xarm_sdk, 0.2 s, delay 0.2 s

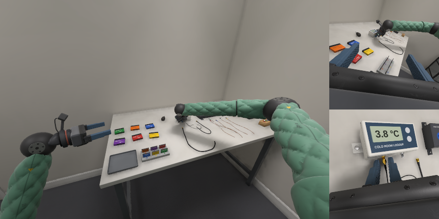R 940 -379 36, 53 -38 -76, 7 -87 49, 19. L 644 151 228, 44 -90 -8, -88 -44 14, 110. Camera 152 -22 523, 89 -21 -41, -23 -97 0
right.set_servo_cartesian([940.0, -378.9, 35.5, 147.3, -25.6, 20.1])
right.set_gripper_position(149)
left.set_servo_cartesian([643.6, 150.8, 228.0, 120.9, -80.7, -4.5])
left.set_gripper_position(850)

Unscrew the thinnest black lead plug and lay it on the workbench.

right.set_servo_cartesian([940.3, -382.3, 35.7, 202.5, -27.7, -6.0])
left.set_servo_cartesian([643.7, 149.4, 227.8, 120.8, -80.7, -4.5])
